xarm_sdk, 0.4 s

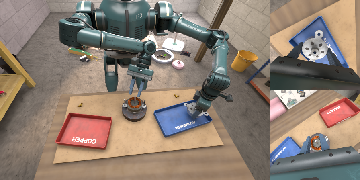R 471 10 167, 63 -31 -71, -44 -90 0, 30. L 529 322 74, -1 -1 -100, 80 -59 0, 78. Base. Camera 833 -47 633, -63 10 -77, 11 99 4
right.set_servo_cartesian([470.6, 10.3, 167.3, 179.9, -44.8, -26.2])
right.set_gripper_position(229)
left.set_servo_cartesian([529.3, 322.2, 73.9, -180.0, 0.5, 53.6])
left.set_gripper_position(606)
base.move(0.0, 0.0, 0.0)

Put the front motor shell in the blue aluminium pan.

right.set_servo_cartesian([470.5, 12.2, 163.6, 179.8, -44.9, -26.2])
left.set_servo_cartesian([530.1, 325.1, 36.1, -180.0, 0.3, 53.6])
left.set_gripper_position(529)
base.move(0.1, 0.0, 0.0)
